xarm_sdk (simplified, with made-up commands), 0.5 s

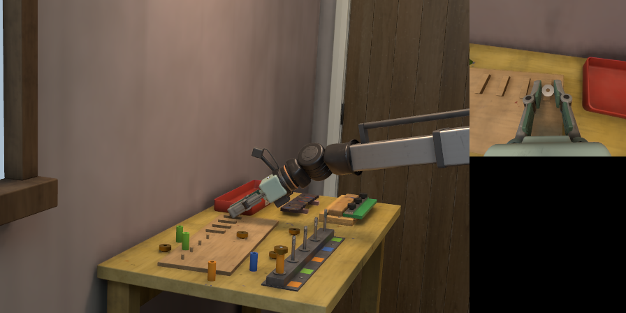R 1010 -118 808, 80 19 -57, 23 -97 0, 22. Camera 415 1450 1220, 35 -92 -17, -93 -37 4
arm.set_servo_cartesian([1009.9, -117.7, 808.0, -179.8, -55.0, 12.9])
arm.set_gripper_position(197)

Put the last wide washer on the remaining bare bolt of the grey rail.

arm.set_servo_cartesian([1001.1, -116.6, 823.2, -179.9, -55.0, 12.8])
arm.set_gripper_position(105)
